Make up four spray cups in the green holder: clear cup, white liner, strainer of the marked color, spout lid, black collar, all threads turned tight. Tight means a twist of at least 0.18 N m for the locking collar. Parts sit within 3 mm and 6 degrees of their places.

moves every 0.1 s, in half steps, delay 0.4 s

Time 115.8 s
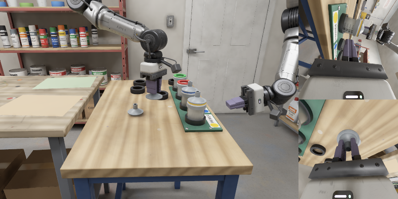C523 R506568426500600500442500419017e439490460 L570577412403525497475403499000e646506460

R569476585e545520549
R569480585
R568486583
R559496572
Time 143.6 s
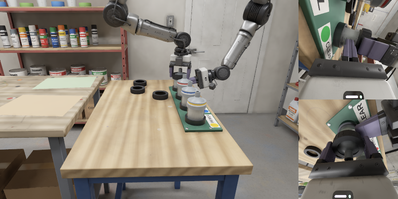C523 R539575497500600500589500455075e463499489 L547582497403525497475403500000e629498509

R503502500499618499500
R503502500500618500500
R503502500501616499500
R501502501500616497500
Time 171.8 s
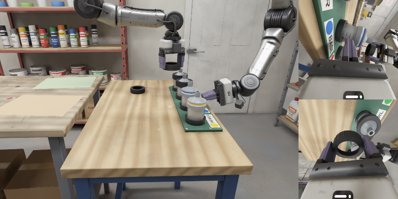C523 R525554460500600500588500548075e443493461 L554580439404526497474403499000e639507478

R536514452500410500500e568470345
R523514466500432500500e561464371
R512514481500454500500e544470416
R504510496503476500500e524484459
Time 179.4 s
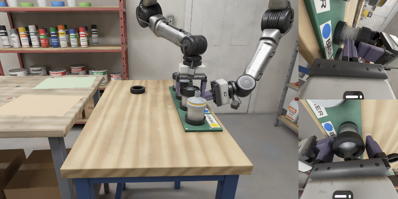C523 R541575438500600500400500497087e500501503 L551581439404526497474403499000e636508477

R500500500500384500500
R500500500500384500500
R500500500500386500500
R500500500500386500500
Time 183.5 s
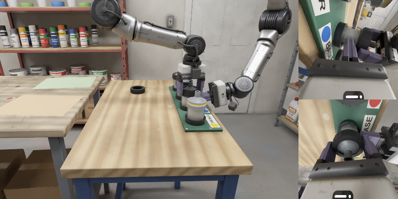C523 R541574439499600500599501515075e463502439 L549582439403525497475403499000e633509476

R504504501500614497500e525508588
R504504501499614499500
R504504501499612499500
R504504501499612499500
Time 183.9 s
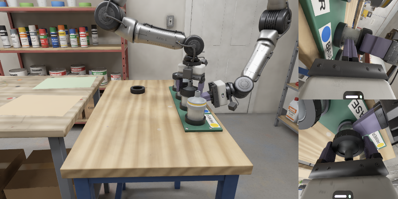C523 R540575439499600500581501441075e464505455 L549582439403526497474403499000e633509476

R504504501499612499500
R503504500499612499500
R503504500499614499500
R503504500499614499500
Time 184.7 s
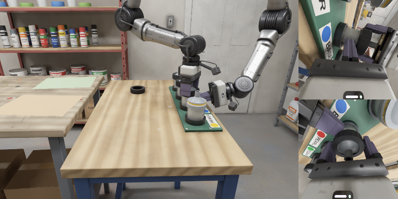C523 R540575439500600501439500420075e480505488 L549582439403526497474403499000e633509476

R501504499500566500500
R500504497500550500500
R500504497499532499500
hold
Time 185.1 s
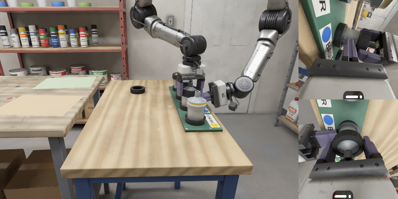C523 R541575439500600500401500483075e495501501 L549582438403526497474403499000e633509476

hold
hold
R501502499 L499496513
R501500501500504500519 L513492515e523496505
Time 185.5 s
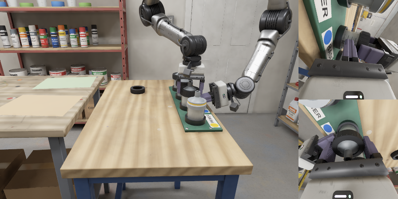C523 R541575439500600501401500517075e503499506 L549582437404526496474403499000e633509476

L526490510e531494504
L534492501e530492503
R500498500 L523494499e517494502
Le507498501
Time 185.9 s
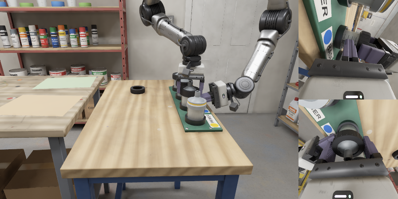C523 R541575439500600500402500518075e503499506 L549582438404526497474404499000e634509476

hold
hold
hold
hold
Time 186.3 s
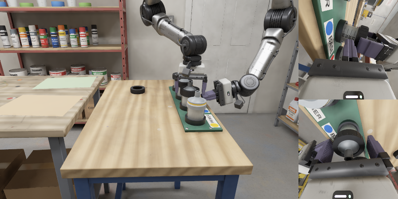C523 R541575439500600500402500519094e504499506 L554580439404526497474404499000e639507477

R499484501 L500502494
R496464504500494500500 L501500490
R488442510500468500500 L501500482
R478430521500442500500 L500500476
R458432540500428500500 L499500472
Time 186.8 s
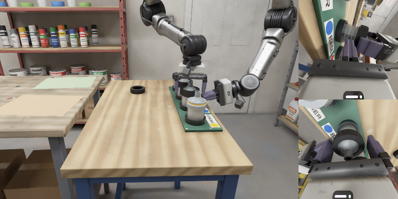C523 R541574439500600500402500519094e504499506 L554580439404526497474403499000e639507477

R442446558500424500500 L500500470
R431470570500424500500 L502502472
R427488574500424500500 L501500469
R424504574500426500500e361450489 L501500469
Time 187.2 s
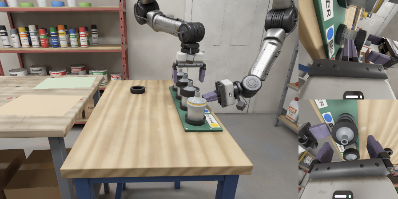C523 R538562442500600500400500492094e497497509 L554580435403526497474403499000e639508475

R424512574500426500500e369446478 L502500472
R424516574500426500500 L500500470
R426518576501426501500 L501500469
R427520574500426500500 L501500469
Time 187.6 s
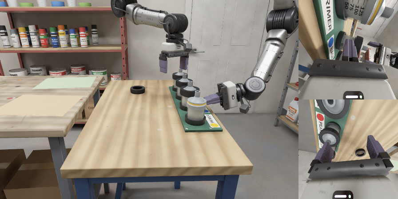C523 R524556457500600500419500441094e470490512 L555580429404526497474403499000e638509471

R427522574500426500500 L501500469
R427526574500426500500 L502500472
R430532571500426500500 L502500472
R435544565500426500500 L501500469
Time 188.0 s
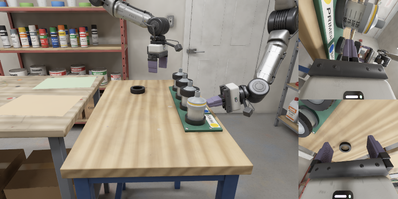C523 R508559472500600500460500408094e445478506 L555580423404526497474403499000e637509467

R440556557500428500500 L500500470
R457560542501434501500 L502500474
R473556527501442501500 L502500480
R489544512500456500500 L502500486
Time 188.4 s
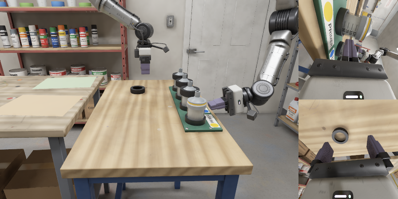C523 R493565487500600499514499401094e431469499 L555580416403526497474403499000e636509462

R496532504501470499500 L501500490
R499516501
R500506500500496500500
hold
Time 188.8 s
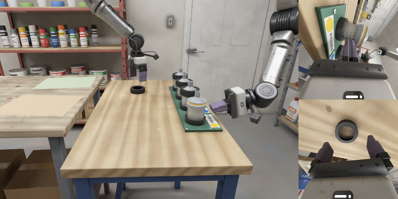C523 R485577495500600500556500417094e429470494 L556580411404526497474403499000e635510458

L500500500
R501502499
R501520499
R500538497
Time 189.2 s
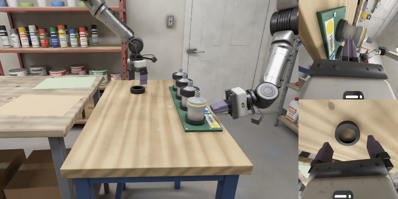C523 R484580495500600500564500423094e430473492 L556580411404526497474403499000e634510457

R503548497
R500548497501500501474
R500536500
R500522500
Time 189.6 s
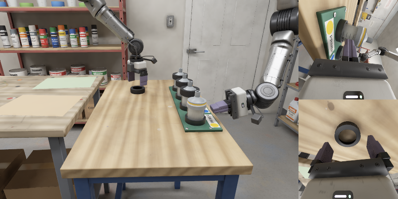C523 R484583495500600500564500423094e431474492 L556580411404526497474403499000e634510457

R499510501
hold
hold
hold
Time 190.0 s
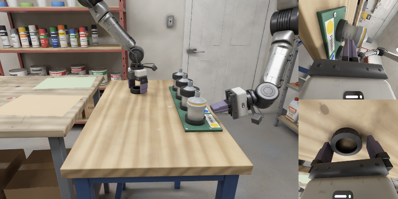C523 R485592495500600500564500423088e436479492 L556580410404526497474403499000e634510457

hold
R501482499500500500504
R504462493500494500500
R512442481500470500500
R524430465500446500500
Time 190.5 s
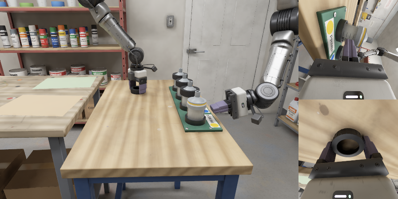C523 R484593495500600501564500423075e437480492 L556580411404526497474403499000e634510457

R537430444499436499500
R545438430499434499500
R553448418500432500500
R558458412500432500500
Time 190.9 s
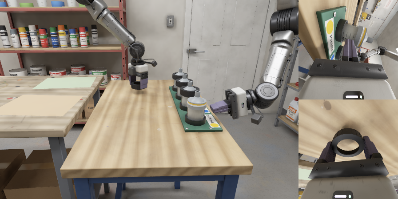C523 R486584492500600501574501433075e433477490 L556580411404526497474403499000e634510457

R562468411500432500500
R562474411500432500500
R561476409500432500500
R558474410500434500500
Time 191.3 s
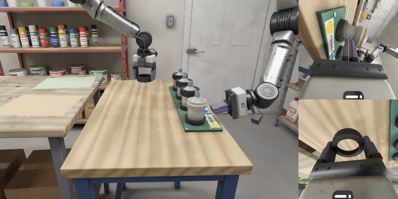C523 R496571478500600500597500475075e429477479 L556580411404526497474403499000e634510458

R558474410500434500500
R560476411500432500500
R561476409501432499500
R561474409501434499500
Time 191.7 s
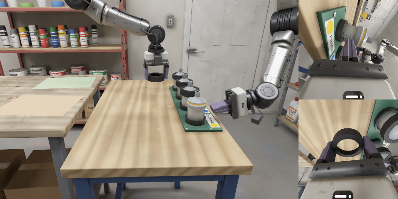C523 R509566459500600500597500523075e434485464 L556580411404526497474403499000e634510458

R561474409500434500500
R560478411500432500500
R560482411500432500500
R560484411501434499500e558480383
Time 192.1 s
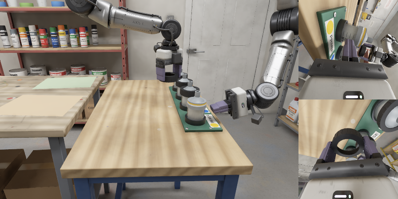C523 R521560440500600500575500566075e441491446 L556580411404526497474403499000e634510458

R553494424501440499500e558464377
R541502437500448500500e554456387 Le503498494
R524512462500460500500e542462419
R513518480500472500500e530472446
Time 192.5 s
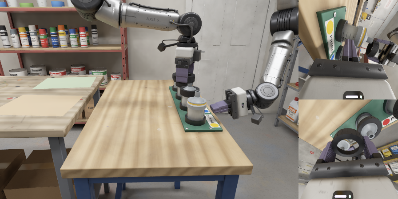C523 R534556422500600500535500594075e452492426 L556580411404526497474403499000e634510458

R504514493e516486474
hold
R500500500500500500500
hold
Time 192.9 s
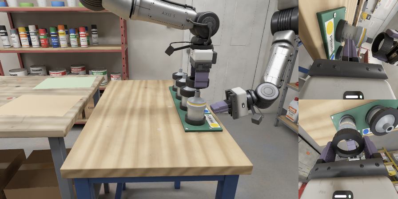C523 R542557411500600500501500600075e464484403 L556580410404526497474403499000e635509457

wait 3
R501510501e504500496 L497500500
R503520503499500499500e512500492 L494500500
R503532503e519498488 L492502500
R501540501e525496485 L493502499
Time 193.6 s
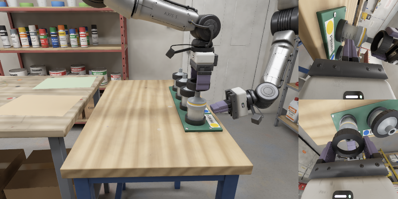C523 R542558410500600500498500600075e466483400 L556580411404526497474403499000e635509457

R500544500e527496482 L491502498
R500538500e527494482 L493502499
R500532500e523496486 L492502500
R499526499e518498492 L494502500
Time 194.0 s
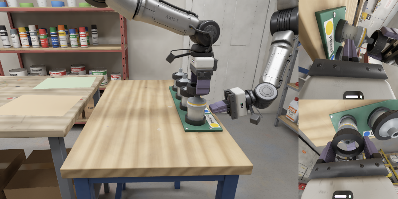C523 R542563411501600500498500600075e468483399 L554581411404526497474403499000e634510457

R500522500 L494502497
R500516500 L493502499
R500510500 L493502499
L493502499
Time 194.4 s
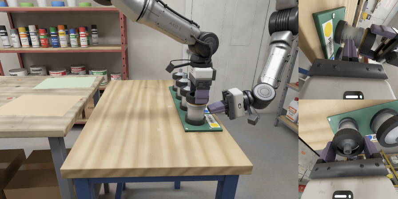C523 R542571410501600500498500600075e474482395 L553581410404526497474403499000e633510456

hold
hold
hold
R500506500500522500500 L493502502
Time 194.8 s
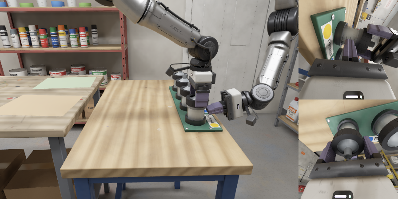C523 R542573410501600500498500600075e475482395 L551581410404526497474403499000e631510456

R499506499500546500500 L487502502
R497506500500574500500 L486502501
R499506499500596500500 L489502501
R500506500500606500500
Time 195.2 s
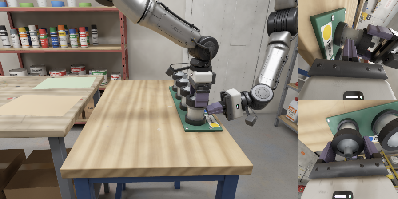C523 R542573410501600500499500600075e475482395 L551582410404526497474403499000e630510455

R500506500500608500500
R500506500500610500500
R500506500500610500500 L492502500500500500500
R499506501500610500500
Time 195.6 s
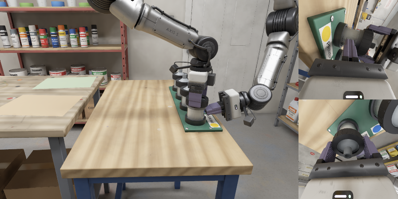C523 R542573410500600499553500585075e471487402 L550582410403526497474403499000e629510455

R499506501500608500500
R500506503500608500500
R500504503500610500500
R500504503500610500500
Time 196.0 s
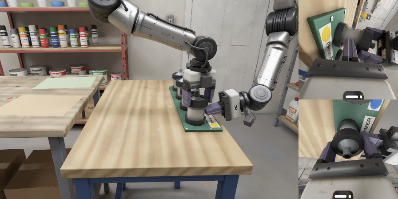C523 R542573410500600500597500524075e467493413 L550582410403526497474403499000e629510455

R500504503500610500500
R502504504499610499500
R503504503499608499500
R503504503499608499500
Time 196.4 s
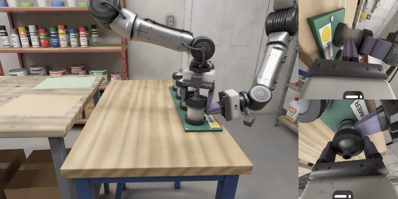C523 R541573410499600500586501449075e466499426 L550582410403526497475403499000e629510455

R503504503499608499500
R504504501499610499500
R504504501499610499500
R506504503499608499500
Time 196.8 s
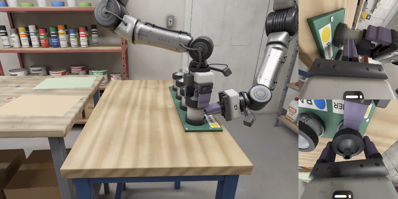C523 R541574410499600500526500404075e468504439 L550582410403526497474403499000e629510455

R506504503499608499500
R506504503500608500500 L492502503
R504504501500610500500
R504504501500610497500
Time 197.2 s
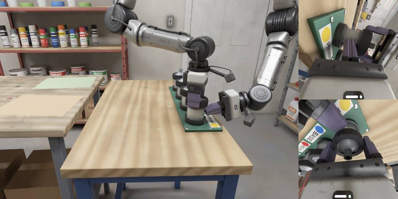C523 R541574411499600500451500413075e474508453 L550582410403526497474403499000e629510455

R504504501500606497500
R504504501500588500500
R504504501500568500512 L494502503
R503504500501546499500 L502500504
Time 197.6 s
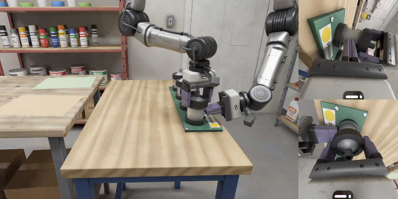C523 R541574411499600500404499472075e484510466 L550582410403526497474403499000e629510455

R503504500501528499500 L510496504
R503504500500514500500 L510496504
hold
L500500500
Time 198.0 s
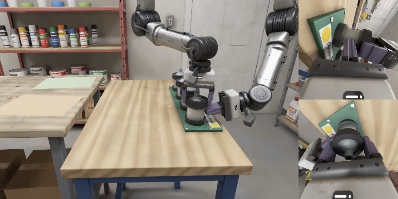C523 R542574411500600500404500529075e496510476 L550582410403526497474403499000e629510455

hold
hold
hold
hold
